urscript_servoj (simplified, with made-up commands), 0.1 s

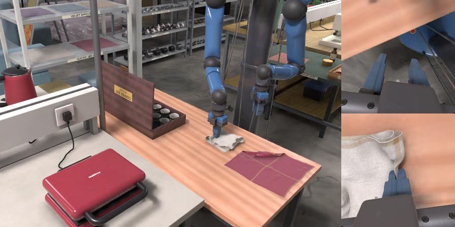R joints -36 9 78 2 -85 46, 413 38 14, 2 5 -100, -17 -98 -5, 3. L joints -14 -30 135 0 -105 -31, 240 176 133, 0 1 -100, -71 -70 -1, 40. Torso joints 798. Base. Camera 1754 646 927, -73 -49 -48, -57 82 3
right: servoj([-0.6364, 0.1618, 1.3569, 0.0286, -1.4787, 0.8035])
right: rq_move(247)
left: servoj([-0.2456, -0.5298, 2.3582, -0.0063, -1.8281, -0.5465])
left: rq_move(147)
set_torso([0.798])
set_base([0.000, 0.000, 0.0000])

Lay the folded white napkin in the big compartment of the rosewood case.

right: servoj([-0.6357, 0.1618, 1.3457, 0.0270, -1.4743, 0.8029])
right: rq_move(254)
left: servoj([-0.2463, -0.5277, 2.3580, -0.0065, -1.8307, -0.5459])
set_base([0.000, 0.000, 0.0004])
